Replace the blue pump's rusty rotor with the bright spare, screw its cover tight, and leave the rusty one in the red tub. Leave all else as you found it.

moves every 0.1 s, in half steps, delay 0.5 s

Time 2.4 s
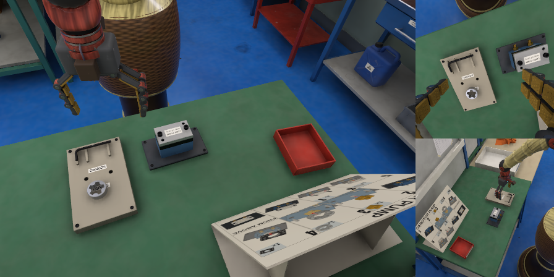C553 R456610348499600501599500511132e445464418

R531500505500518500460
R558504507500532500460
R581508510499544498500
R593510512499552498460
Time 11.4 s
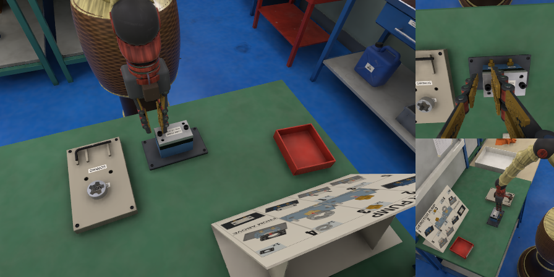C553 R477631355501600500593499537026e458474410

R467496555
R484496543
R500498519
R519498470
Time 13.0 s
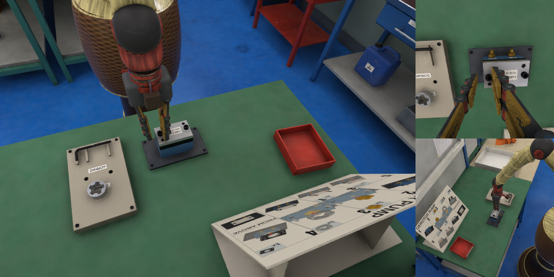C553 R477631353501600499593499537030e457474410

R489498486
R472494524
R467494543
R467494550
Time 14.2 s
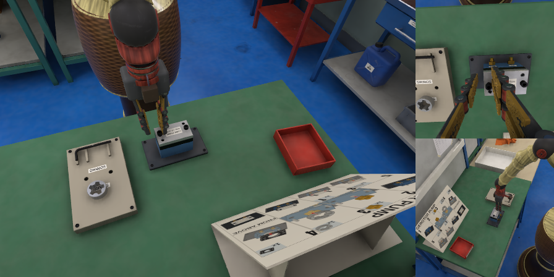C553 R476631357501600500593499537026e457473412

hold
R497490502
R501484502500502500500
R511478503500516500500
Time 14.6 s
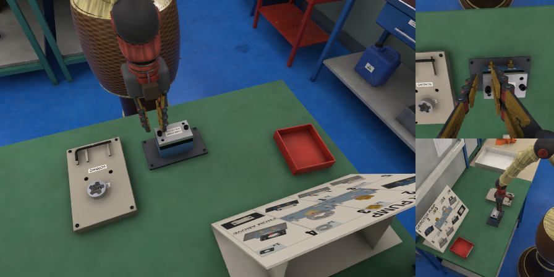C553 R476631358500600500593500537026e458473412

R526476505500532500497
R550480505500558500500
R569488505499580498500
R571498506501586497500
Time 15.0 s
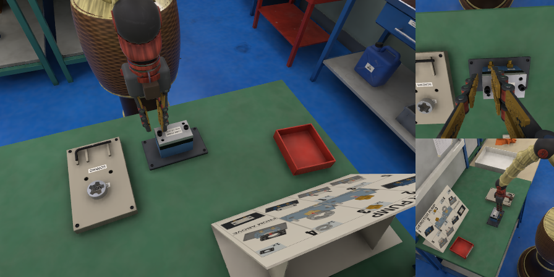C553 R476630358500600500593500537026e458473412

R562504507501576497500
R540512504501552497500
R521518504500530500500
R505516504
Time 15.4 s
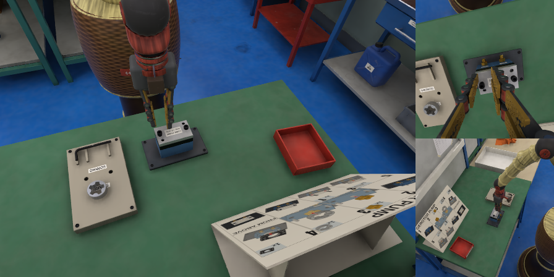C553 R482626358500600500599500515026e460471415

R499510503499502498477
hold
hold
R498496501
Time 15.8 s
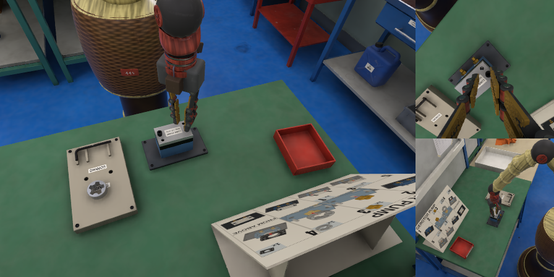C553 R495628359500600500593500464023e467474415

hold
hold
hold
hold
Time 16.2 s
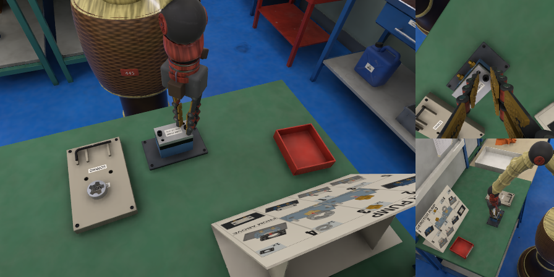C553 R496631359500600500591500459023e468475413

hold
hold
hold
hold
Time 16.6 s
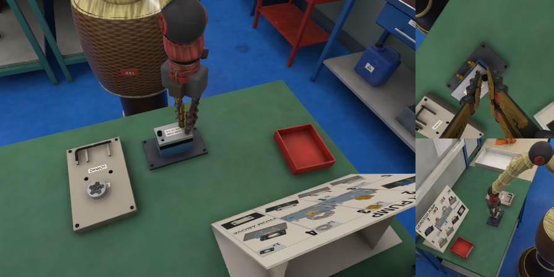C553 R496631359500600500591500459010e468475413

R498498504500458500500
R498498504501412502500
R498498504501390502500
R498498504501394502516
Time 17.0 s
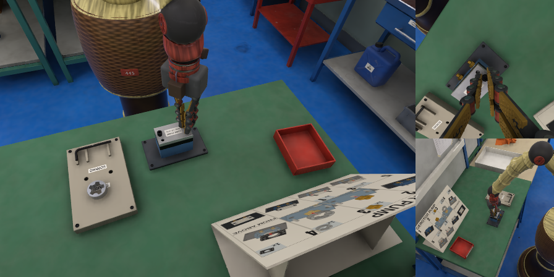C553 R496631359500600500591500460010e468475413

R496498505500430500500
hold
R497498507500494500500
hold
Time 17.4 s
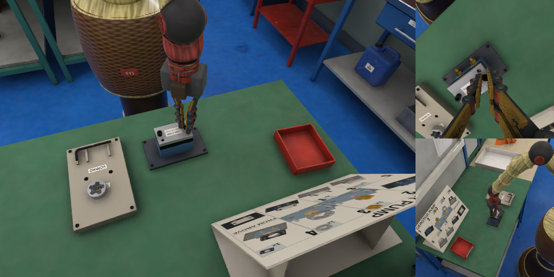C553 R496631359500600500599500487009e468475413

hold
hold
hold
hold
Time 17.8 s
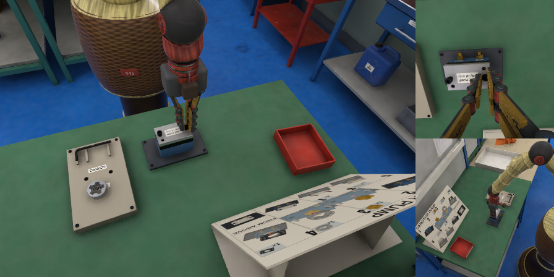C553 R496631359500600500593500536009e468475413

hold
R496496498
R487496494
R476496496
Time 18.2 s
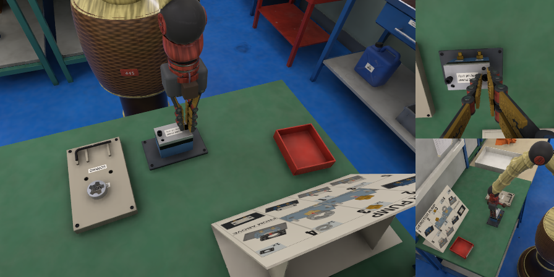C553 R496631359500600500593500537014e468475413

R473496517
R476498538
R486498546
R499498526
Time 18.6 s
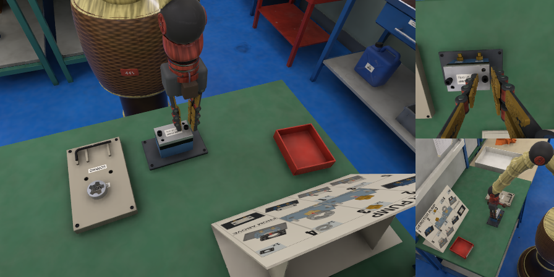C553 R496631359500600500593500537026e468475413

R518498473
R530498430
R516500437
R491498473
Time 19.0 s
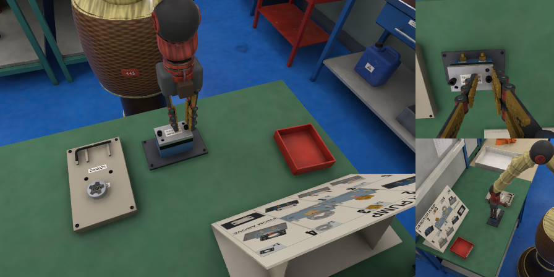C553 R494631361501600499593499537027e466474415

R475496517
R470494539
R466496556
R467496555
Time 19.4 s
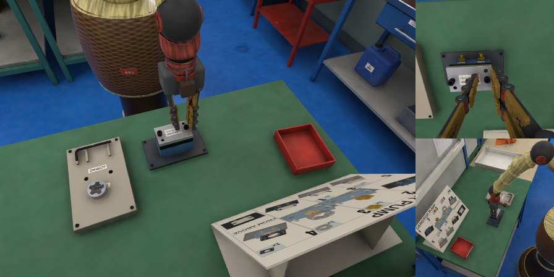C553 R497631355500600500593500537026e469477410

R484496543
R501500521
R520500474
R531498435
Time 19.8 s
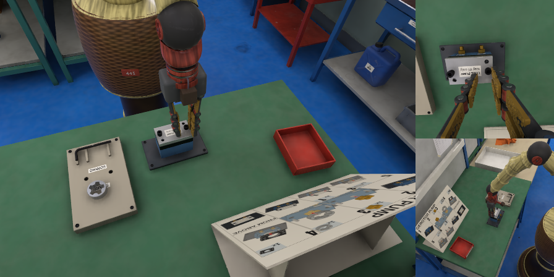C553 R495631356501600500593499536027e467476412

R515498440
R489498474
R475496517
R471494541
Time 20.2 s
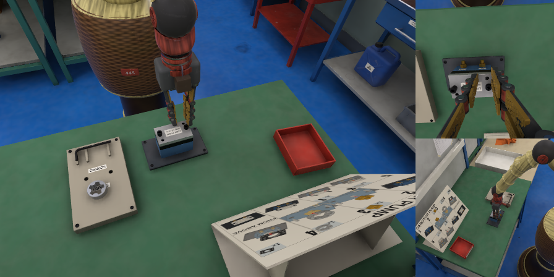C553 R493631364501600499593499537025e466474415

R466494556
R467496555
R485498542
R502498520
